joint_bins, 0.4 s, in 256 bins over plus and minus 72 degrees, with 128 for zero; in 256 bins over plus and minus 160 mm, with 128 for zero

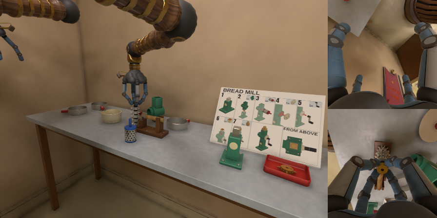R joints 11 84 -95 80 85 -84 103, 712 84 164, 0 0 -100, 83 -55 0, 24, tips 0 -22 179, 22 0 179, -1 22 179, -22 0 179. L joints 8 98 77 122 -104 -97 -41, 279 678 389, 0 0 -100, 0 -100 0, 195, tips 0 110 179, 110 0 179, 0 -110 179, -110 0 179. Torso joints 406. Camera 77 -555 365, 79 55 -26, 58 -82 3

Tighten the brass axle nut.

128 127 130 128 126 127 202 13 128 119 132 140 127 135 128 139 134 116 129 135 128 128 128 128 128 128 128 255 128 128 128 128 128 128 128 128 128 128 128 128 128
